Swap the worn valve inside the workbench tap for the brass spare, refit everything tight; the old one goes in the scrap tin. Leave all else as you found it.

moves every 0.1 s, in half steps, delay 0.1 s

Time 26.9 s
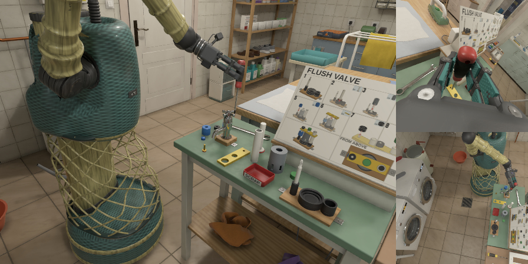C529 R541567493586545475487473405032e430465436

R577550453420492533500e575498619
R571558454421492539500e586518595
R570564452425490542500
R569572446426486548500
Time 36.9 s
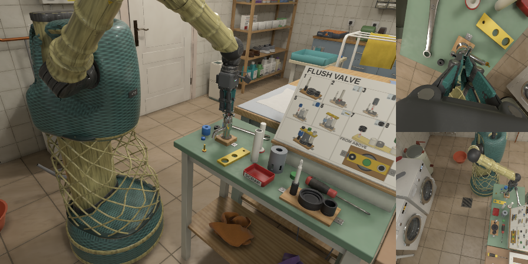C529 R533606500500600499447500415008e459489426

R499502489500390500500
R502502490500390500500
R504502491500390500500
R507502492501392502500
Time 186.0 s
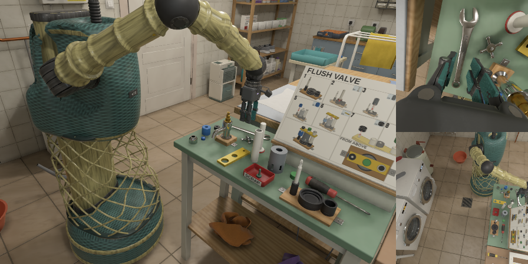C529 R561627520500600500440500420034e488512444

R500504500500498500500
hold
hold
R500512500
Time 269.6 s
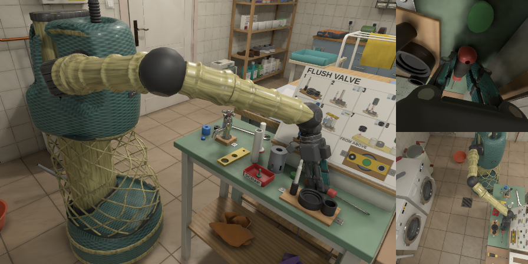C529 R606638424528592472572500570032e482545408

hold
hold
R500490500
R500462500
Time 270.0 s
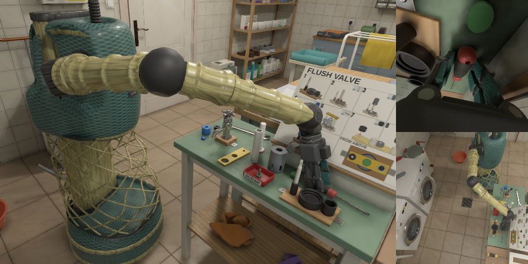C529 R607638424528592472572500570042e482545408

R496430505500502500500
R486404512504506500500
R472396524507510501500
R450404542508512503500
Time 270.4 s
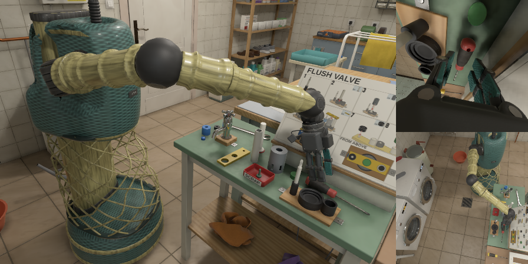C529 R606628425527592472573499569042e479538407

R431420558508514503500
R417438570510516502500
R410454574511518503500
R405468577513520504500
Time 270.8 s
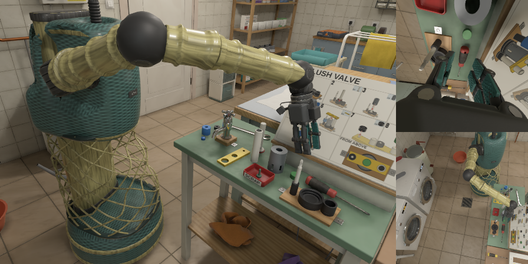C529 R591608436524594475580495560042e470525404

R404476579513520504500
R402478580512522505500
R400480581512522505500e468472490
R402480580514522506500
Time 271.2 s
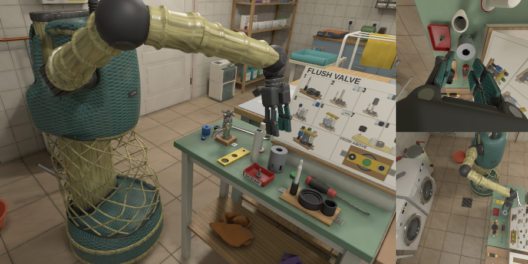C529 R573602451520596480587492549042e461515402

R401480579514524506500
R402480580513524507500
R403478582513524507500
R401480583511524508500
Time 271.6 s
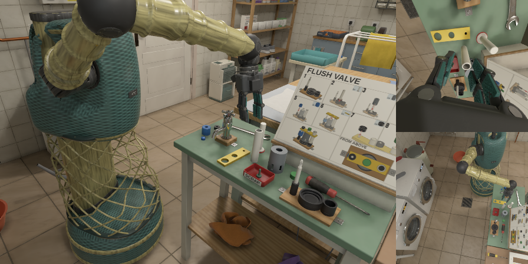C529 R549597470514598486595490530042e455509400

R402486580511522508500
R402498580511522508500
R406518576511522508500
R420544567508520507500
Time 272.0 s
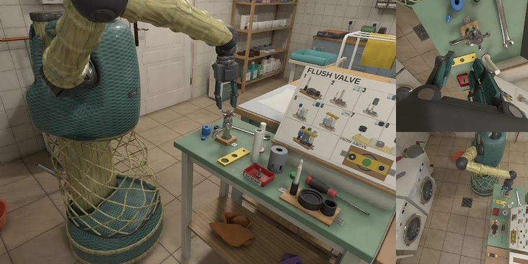C529 R528594487508599492599493513042e450502402

R434570555508518507500
R451596541508516507500
R468610526507514505500
R484612513507514505500
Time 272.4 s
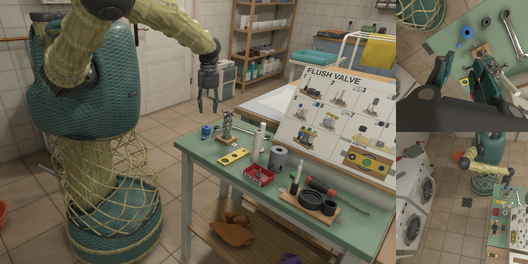C529 R514608498504600496600496499042e455503406

R494598505505512504500
R497574504504508503500
R499548503
R498522501
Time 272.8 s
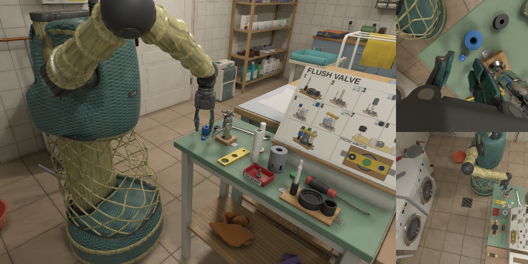C529 R511629500500600499600500491042e464512407

hold
R500498500
hold
hold
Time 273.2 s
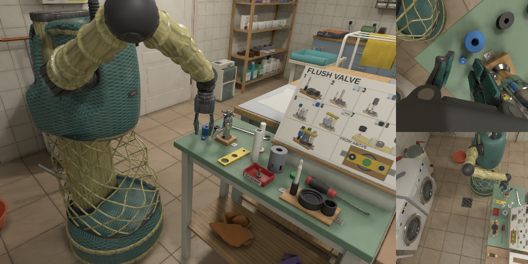C529 R511632500500600500600500490042e466514407

R500520500500500500496
R500540500
R502540499
R500528500
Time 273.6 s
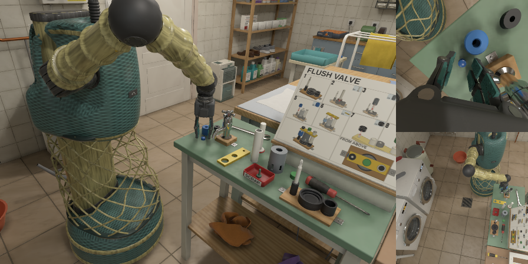C529 R511638500500600500600500490038e467516408

R499512503
hold
hold
R500500500
R500500500500500500462
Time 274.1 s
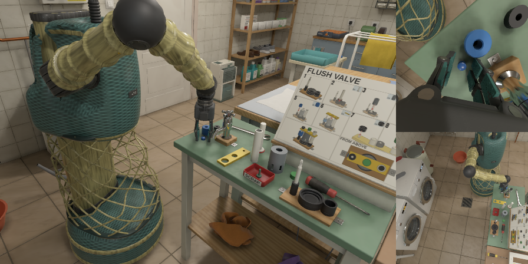C529 R512640500500600500600500490038e469518408

hold
hold
hold
hold
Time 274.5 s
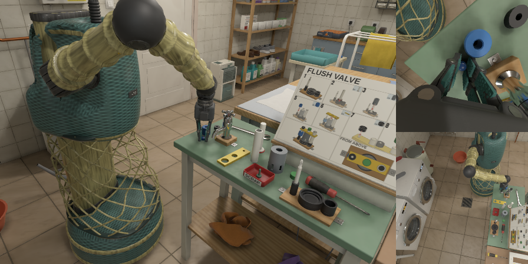C529 R512640500500600500600500490015e469518408

hold
hold
hold
R500486500
R500468500500502500500
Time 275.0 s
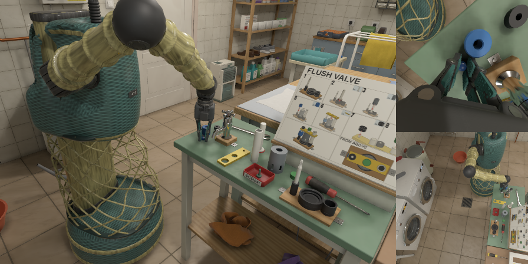C529 R512640500500600500600500490015e469518408

R500436500500516500500
R500408500500532500500
R503390501500548500500
R509384500501560502500
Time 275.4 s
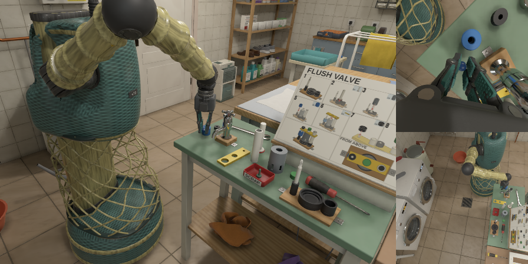C529 R512627500501600500598499478015e463510407

R520384499501568502500
R531392499499568503500
R546418498498560501500
R562448497500552500500
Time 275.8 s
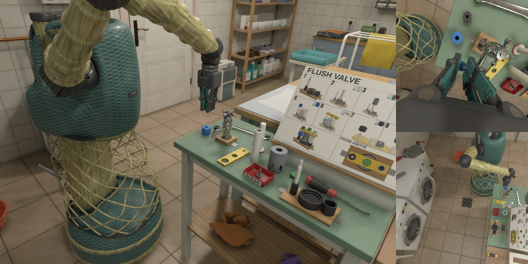C529 R515602500500600500577500436015e452496410

R579482495500546500500
R585508494500542500500
R564526498499530498500
R538532498499518498500
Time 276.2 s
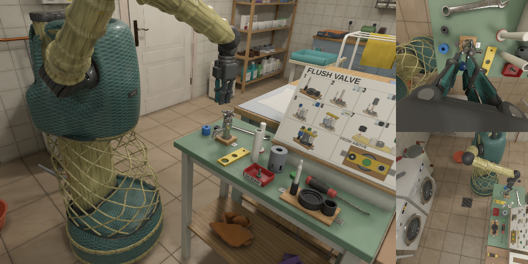C529 R531597499499600500549501413015e456493417

R515520499499508498500
hold
hold
hold
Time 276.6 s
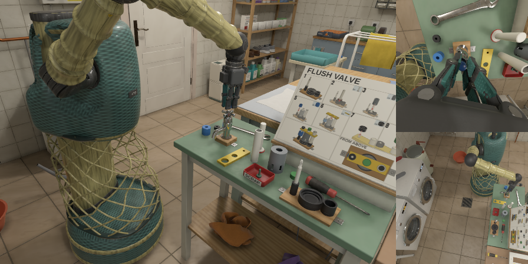C529 R536601499500600500541500409015e460495420

R498510501
R498518501
R500518500
R500512500
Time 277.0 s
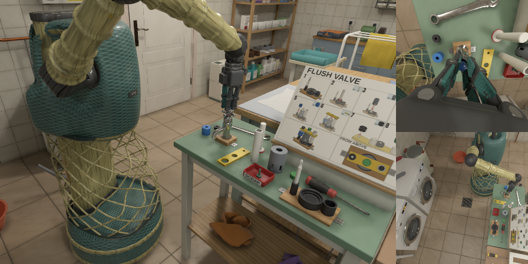C529 R536603499500600500542500409015e461495420

R498510501
R498508501
R500508500
R500512500
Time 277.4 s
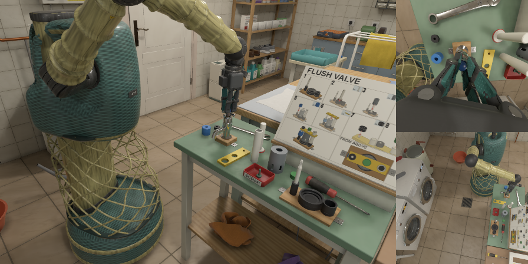C529 R536605499500600500542500409015e461496420

hold
R498508501
R498502501
R498494501
hold
